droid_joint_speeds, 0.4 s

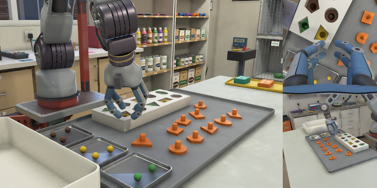R joints 16 27 106 16 63 -55, 767 -73 73, -17 31 -94, 88 48 0, 23, tips 18 -19 147, 18 20 147, -18 19 146, -18 -19 147. Torso joints 356. Base. Camera 1270 -583 318, -64 72 -27, 74 67 1

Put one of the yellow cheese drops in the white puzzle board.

[0.26, 0.31, -0.51, -0.11, 0.24, -0.16, 0.82, 0.000, 0.000, 0.000, 0.000, 0.000, 0.000, 0.000, 0.000, 0.000, 0.000, 0.000, 0.000, 0.000, 0.000, 0.000, 0.000]
